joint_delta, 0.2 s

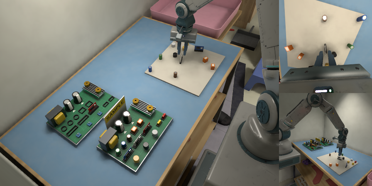R joints 55 41 28 101 -25 45 -120, 491 -297 67, 0 0 -100, 96 27 0, 16. Torso joints 458. Base. Camera 164 503 774, 39 -52 -76, -84 -54 -6

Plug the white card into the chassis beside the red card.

R499505496501496493502500 B500500500
